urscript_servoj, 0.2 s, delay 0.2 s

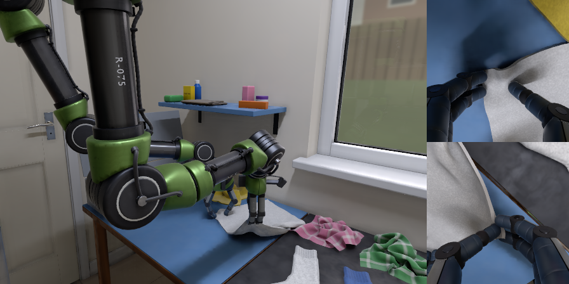R joints 9 -5 103 33 -75 124, 476 -224 87, 0 0 -100, -70 -71 0, 0, tips 0 -4 141, 12 5 144, -12 6 144. L joints -28 15 68 10 -44 164, 548 -45 18, -1 1 -100, 77 -63 -1, 28, tips 0 22 144, 12 -22 146, -12 -22 146. Torso joints 713. Base. Camera -126 -588 467, 74 64 -22, 65 -76 1
servoj([0.1551, -0.0865, 1.8041, 0.5735, -1.3069, 2.1606]) # right
rq_move(255) # right
set_thumb([0.000, -0.004, 0.141]) # right
set_index([0.012, 0.005, 0.144]) # right
set_middle([-0.012, 0.006, 0.144]) # right
servoj([-0.4935, 0.2636, 1.1806, 0.1746, -0.7690, 2.8671]) # left
rq_move(199) # left
set_thumb([0.000, 0.022, 0.144]) # left
set_index([0.012, -0.022, 0.146]) # left
set_middle([-0.012, -0.022, 0.146]) # left
set_torso([0.713])
set_base([0.000, 0.000, 0.0000])

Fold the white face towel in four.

set_thumb([0.000, 0.016, 0.129]) # right
set_index([0.012, -0.012, 0.135]) # right
set_middle([-0.012, -0.010, 0.136]) # right
servoj([-0.4936, 0.2645, 1.1690, 0.1739, -0.7646, 2.8654]) # left
rq_move(231) # left
set_thumb([0.000, 0.014, 0.143]) # left
set_index([0.012, -0.015, 0.145]) # left
set_middle([-0.012, -0.015, 0.145]) # left
